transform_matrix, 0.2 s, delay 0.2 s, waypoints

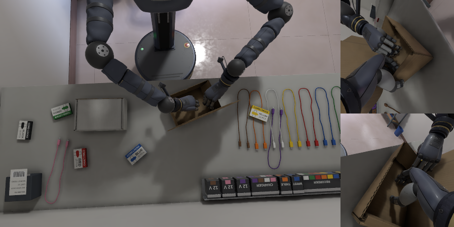R 546 69 818, 13 6 -99, -30 95 2, 46, tips 15 16 124, 21 77 126, 4 78 125, -12 78 122, -28 81 110. L 539 204 844, 41 19 -89, -31 95 6, 30, tips 17 -24 123, 21 -69 125, 4 -71 124, -13 -68 122, -28 -70 109. Base. Camera 712 -42 1778, -14 2 -99, 9 100 1
right matrix: -0.944 -0.303 0.129 0.546 -0.298 0.953 0.058 0.069 -0.140 0.016 -0.990 0.818; gripper: 0.046; thumb: 0.015 0.016 0.124; index: 0.021 0.077 0.126; middle: 0.004 0.078 0.125; ring: -0.012 0.078 0.122; little: -0.028 0.081 0.110
left matrix: -0.858 -0.310 0.409 0.539 -0.254 0.949 0.187 0.204 -0.446 0.056 -0.893 0.844; gripper: 0.030; thumb: 0.017 -0.024 0.123; index: 0.021 -0.069 0.125; middle: 0.004 -0.071 0.124; ring: -0.013 -0.068 0.122; little: -0.028 -0.070 0.109
base: 0.000 0.000 0.000

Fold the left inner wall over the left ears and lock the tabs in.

right matrix: -0.945 -0.299 0.134 0.546 -0.297 0.954 0.040 0.068 -0.140 -0.002 -0.990 0.807; gripper: 0.049; thumb: 0.016 0.015 0.124; index: 0.021 0.081 0.126
left matrix: -0.736 -0.310 0.602 0.547 -0.215 0.950 0.227 0.206 -0.642 0.038 -0.766 0.838; gripper: 0.011; thumb: 0.016 -0.038 0.121; index: 0.021 -0.063 0.124; middle: 0.004 -0.067 0.124; ring: -0.013 -0.066 0.122; little: -0.028 -0.068 0.109
